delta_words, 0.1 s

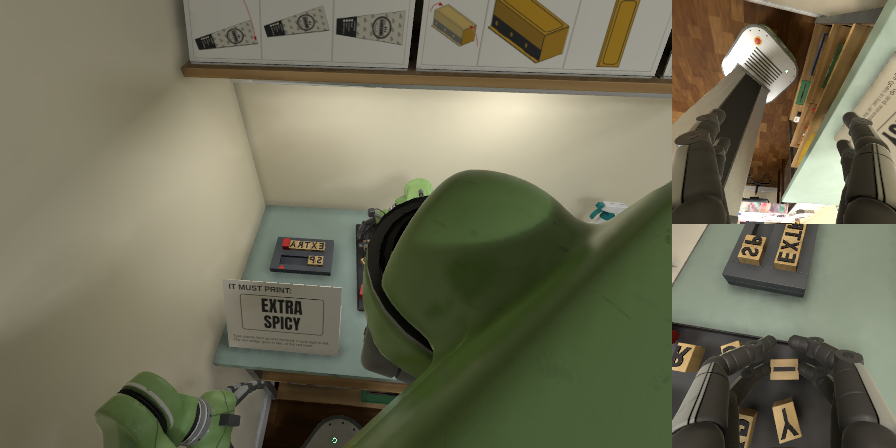R 97 774 593, -59 80 -9, -16 0 99, 12, tips 18 -15 144, 18 13 143, -18 23 146, -18 -22 146. L -170 663 59, 30 95 2, -7 0 100, 126, tips 18 74 147, 18 -74 147, -18 -74 147, -18 74 147. Base. Head -50 49. Camera 1631, 0 75 66, 100 0 0

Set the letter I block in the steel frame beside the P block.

R up 8 open 14t500494503i500509504m500499501r500500501 L right 0 B500500500
